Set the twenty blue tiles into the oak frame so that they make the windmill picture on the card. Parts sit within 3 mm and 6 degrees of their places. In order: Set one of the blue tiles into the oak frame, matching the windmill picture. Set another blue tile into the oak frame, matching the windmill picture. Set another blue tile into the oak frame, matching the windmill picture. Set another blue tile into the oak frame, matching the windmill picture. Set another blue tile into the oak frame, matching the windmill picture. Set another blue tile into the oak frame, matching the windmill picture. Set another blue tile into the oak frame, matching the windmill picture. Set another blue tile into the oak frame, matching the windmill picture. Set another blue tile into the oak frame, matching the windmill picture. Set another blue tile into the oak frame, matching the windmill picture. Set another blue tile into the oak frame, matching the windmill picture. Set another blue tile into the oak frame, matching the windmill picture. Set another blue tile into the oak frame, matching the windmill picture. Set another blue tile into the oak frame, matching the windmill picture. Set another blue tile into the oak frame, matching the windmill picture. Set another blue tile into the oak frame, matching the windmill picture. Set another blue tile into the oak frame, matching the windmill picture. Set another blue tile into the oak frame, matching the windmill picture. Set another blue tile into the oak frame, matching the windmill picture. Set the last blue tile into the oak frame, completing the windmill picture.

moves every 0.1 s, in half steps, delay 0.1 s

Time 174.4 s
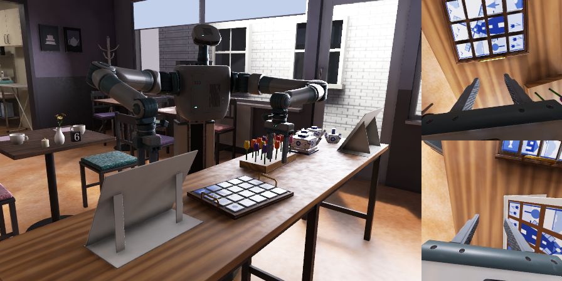C514 R443615533500600500564500423068e388522593 L576615601500600500436500577068e635540663

done
